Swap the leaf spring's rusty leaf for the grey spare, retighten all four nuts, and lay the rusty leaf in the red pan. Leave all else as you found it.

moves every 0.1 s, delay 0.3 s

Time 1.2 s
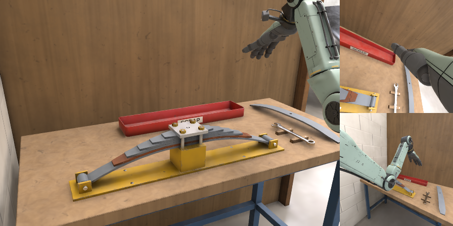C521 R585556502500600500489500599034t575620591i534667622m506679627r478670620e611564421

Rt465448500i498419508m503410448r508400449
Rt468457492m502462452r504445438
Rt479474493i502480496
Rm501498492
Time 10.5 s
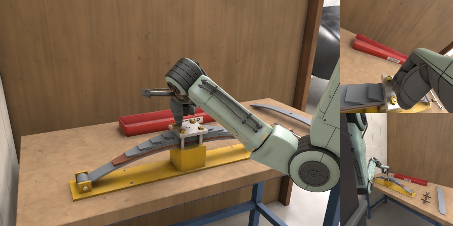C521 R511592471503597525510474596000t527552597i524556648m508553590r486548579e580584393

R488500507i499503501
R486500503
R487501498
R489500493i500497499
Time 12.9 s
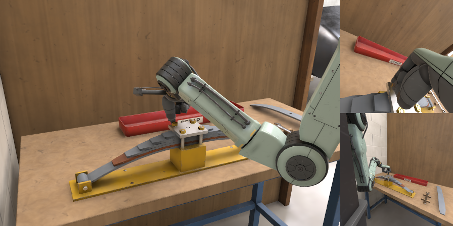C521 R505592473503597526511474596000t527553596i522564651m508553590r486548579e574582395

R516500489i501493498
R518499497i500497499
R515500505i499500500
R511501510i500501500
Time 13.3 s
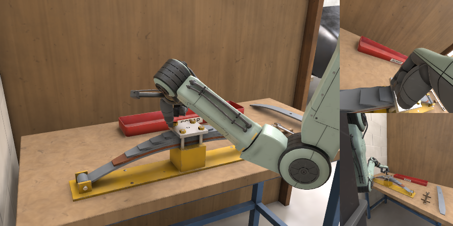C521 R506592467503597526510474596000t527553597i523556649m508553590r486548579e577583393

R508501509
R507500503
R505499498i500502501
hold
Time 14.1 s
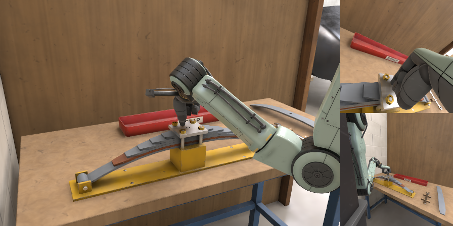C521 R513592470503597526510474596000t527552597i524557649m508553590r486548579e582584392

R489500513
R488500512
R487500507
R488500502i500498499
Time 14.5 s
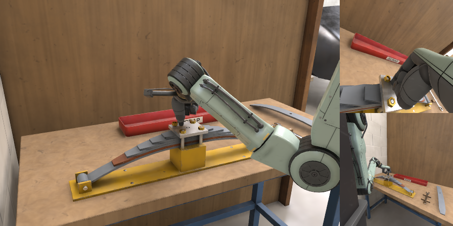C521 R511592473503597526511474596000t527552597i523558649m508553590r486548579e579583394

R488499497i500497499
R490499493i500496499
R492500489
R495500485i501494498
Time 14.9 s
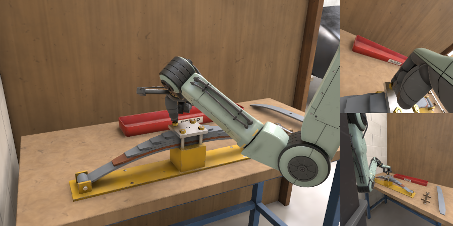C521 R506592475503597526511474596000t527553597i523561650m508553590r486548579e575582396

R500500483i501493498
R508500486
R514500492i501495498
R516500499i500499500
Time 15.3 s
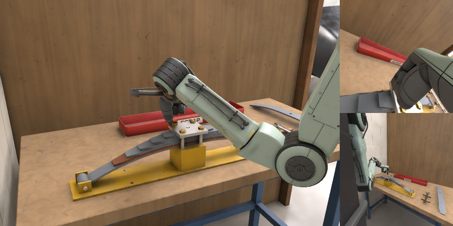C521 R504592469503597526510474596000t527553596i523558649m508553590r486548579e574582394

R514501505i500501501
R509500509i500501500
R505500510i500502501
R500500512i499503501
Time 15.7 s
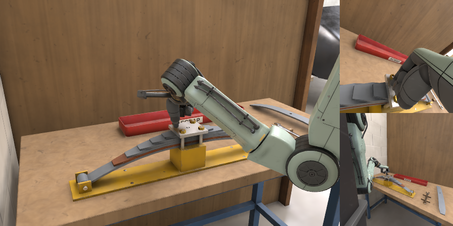C521 R510592468503597526510474596000t527553596i524555648m508553590r486548579e579583393

R496500512i499503501
R492500510i499504501
R488500507i499503501
R487500502i500501500
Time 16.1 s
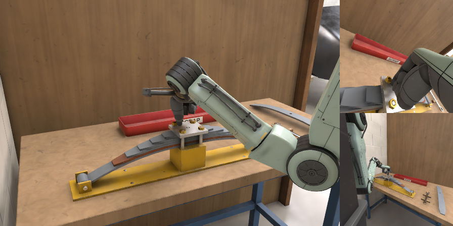C521 R511592473503597525510474596000t527552597i523557649m508553590r486548579e579583394

R488500497i500501500
R490499494
R492499491i500497499
R495500487
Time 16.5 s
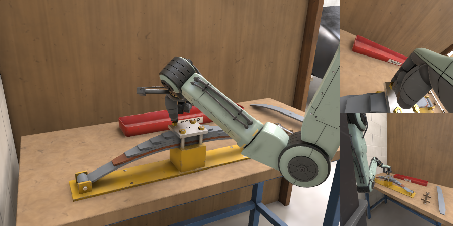C521 R506592474503597526511474596000t527553596i522563650m508553590r486548579e575582396

R499500484i501493498
R507500486i501491498
R516500490i501491497
R522500496i500491497
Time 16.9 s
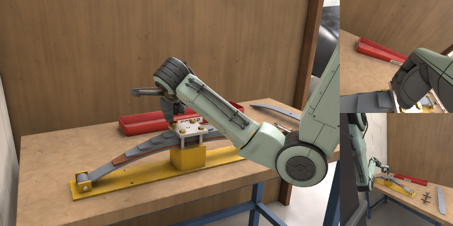C521 R503592470503597526510474596000t527553596i522566651m508553590r486548579e574582394

R521500504i500496499
R512500510i500501501
R504501512i500501500
R498501511
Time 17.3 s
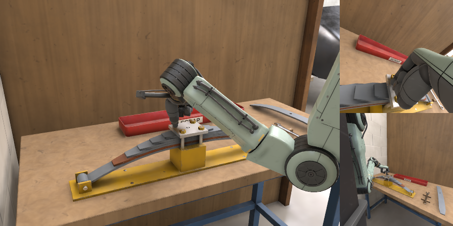C521 R510592468503597526510474596000t527553596i523556648m508553590r486548579e579583393

R495499510i500501500
R492499508i500502501
R488499507
R486500503i500502501
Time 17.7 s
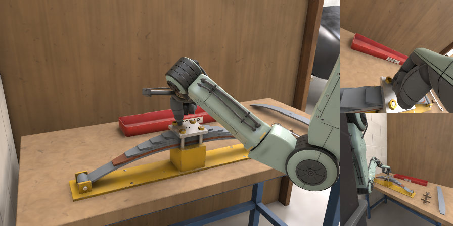C521 R511592473503597525511474596000t527552597i523556648m508553590r486548579e579583394

R486500497i500499500
R489499493
R492499490i500496499
R495500486i500494498
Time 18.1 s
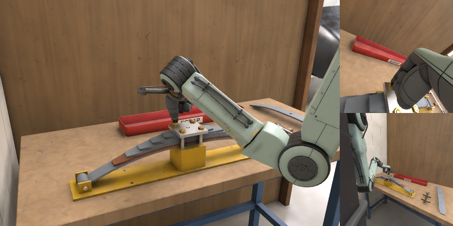C521 R506592475503597526511474596000t527553597i523562650m508553590r486548579e575582396

R499500483
R508500485i501494498
R515500491i500497499
R515500499i500500501
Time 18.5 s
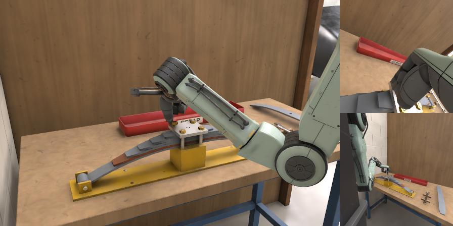C521 R503592470503597526510474596000t527553596i523558649m508553590r486548579e574582394

R513500505
R511500509i500502501
R509501509
R507500504
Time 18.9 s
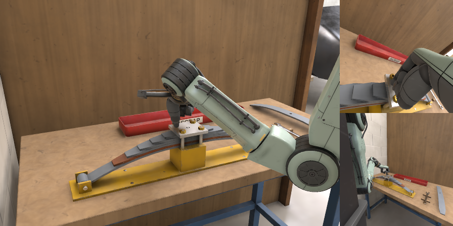C521 R510592468503597526510474596000t527553597i523557649m508553590r486548579e579583393

R505499498
hold
R500500499
hold
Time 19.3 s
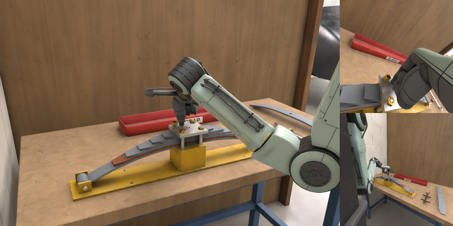C521 R513592470503597525510474596000t527553596i523558649m508553590r486548579e581584392

hold
R494500507
R489500513
R488500512
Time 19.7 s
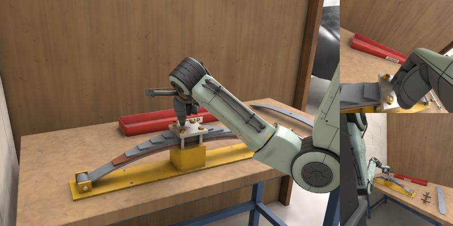C521 R513592470503597526510474596000t527553596i523558649m508553590r486548579e581584392

R489500507i500499500
R489500501
R489500497i500496499
R489499494
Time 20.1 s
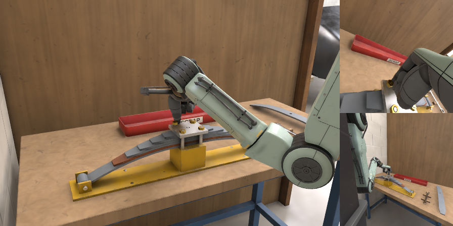C521 R509592475503597525510474596000t527553596i523561650m508553590r486548579e576583395

R490500490i500494498
R492500487i501494498
R497500485i501495498
R503500480i500499500
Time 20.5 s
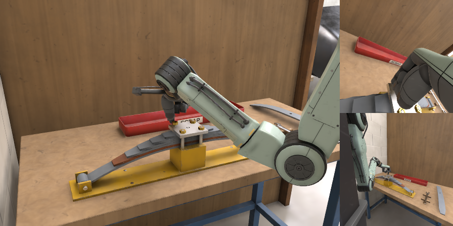C521 R504592473503597526510474596000t527553596i523559649m508553590r486548579e573582396

R510500474i500502501
R512500470
R513501472i500502501
R511501482
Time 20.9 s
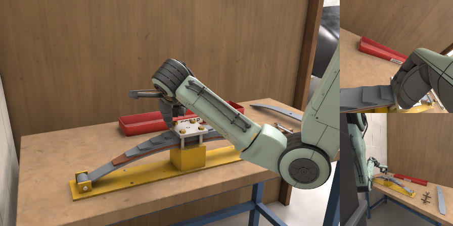C521 R505592464503597526510474596000t527553596i523556648m508553590r486548579e576583392

R509500492
R510500496
R513500496
R514500499
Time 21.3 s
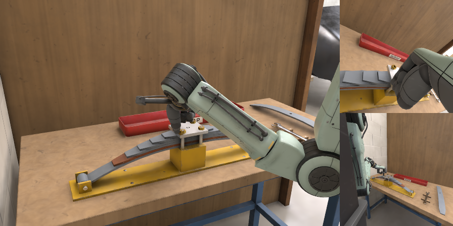C521 R510592455503597526510474596000t527553596i523558649m508553590r486548579e582584389

R514500504
R510500509
R505501512
R500501512
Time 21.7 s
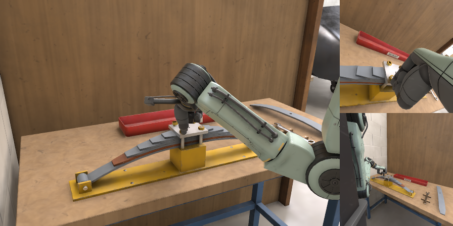C521 R516592455503597526510474596000t527553596i524557649m508553590r486548579e587585388

R496500511i499502501
R492500510i498506502
R488501508i499506502
R486502504i499503501
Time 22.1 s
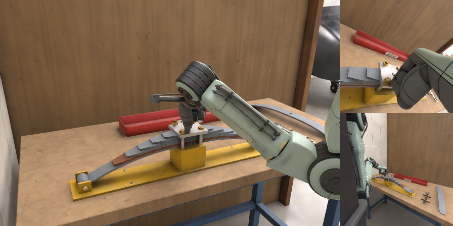C521 R517592459503597525510474596000t527552597i524554648m508553590r486548579e587585388

R487502498
R489501493
R491500490i500497499
R494500486i500496499
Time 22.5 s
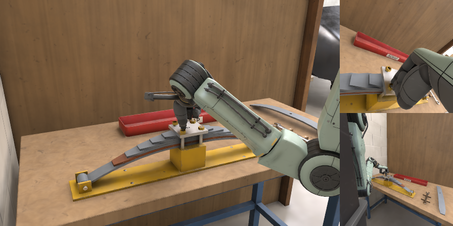C521 R512592462503597525511474596000t527553597i522562650m508553590r486548579e583584390

R499501484i501492498
R507502486i501490497
R515502490i502489497
R521502495i501485496
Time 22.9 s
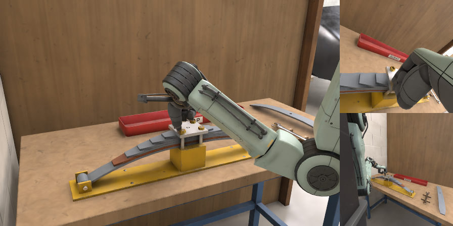C521 R509591457502596526510474596000t527553596i522566651m508553590r486548579e582584389

R524502499i501483495
R523503503i500482494
R512505506i502483495
R500504510i501490496
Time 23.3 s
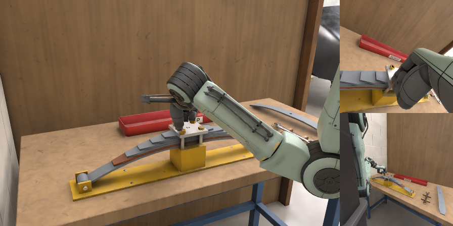C521 R514591457502596527510473596000t527553596i522566651m508553590r486548579e587585388

R494501511i500501500
R492500509i500501501
R489499507
R485501503i500502501
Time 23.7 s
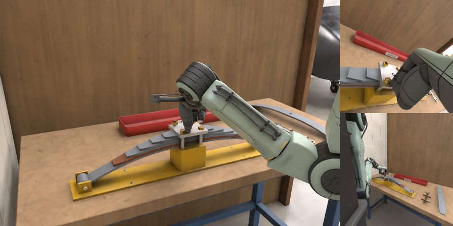C521 R517592460504597525511474596000t527551597i524553647m508553590r486548579e587585388

R485501498i500499500
R487501493i500498499
R491500489i500496499
R496500486i501495498
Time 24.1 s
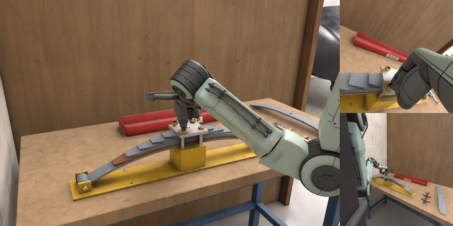C521 R512592462503597526511474596000t527553597i523562650m508553590r486548579e583584390

R501501484
R508501486i500496499
R515501490i500496499
R516499497i499500500
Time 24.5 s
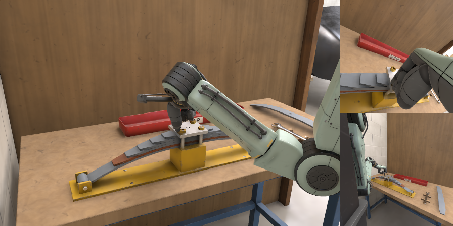C521 R509592457503596526510474596000t527553597i523559649m508553590r486548579e582584389

R514500504i500501500
R511501509
R509500510
R508500504i500502501
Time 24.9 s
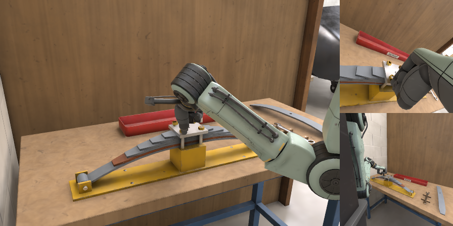C521 R516592455503597526510474596000t527552597i523556649m508553590r486548579e587585388

R506500498
hold
hold
R499500500
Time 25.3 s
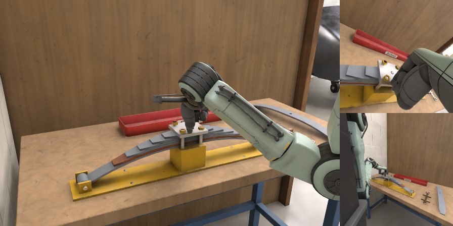C521 R519592457503597525510474596000t527552597i524557649m508553590r486548579e590585387

hold
R499500501
R495500507
R490500512
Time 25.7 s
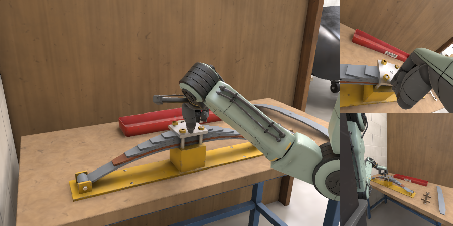C521 R519592457503597526510474596000t527552597i524557649m508553590r486548579e590585387

R488500511
R488500507
R488499502i500498499
R488500497
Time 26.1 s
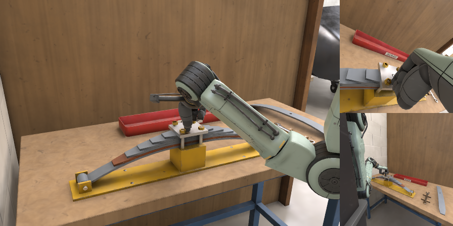C521 R516592461504597525511474596000t527553597i523559650m508553590r486548579e586585389

R489500493
R491500489i500496499
R495500485i501495498
R500500482
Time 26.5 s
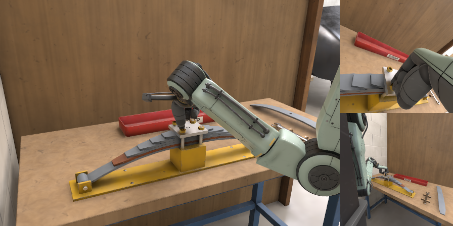C521 R511592461503597526511474596000t527553597i523561650m508553590r486548579e582584390

R508500485i500496499
R514500492
R515500500i500502501
R513501505
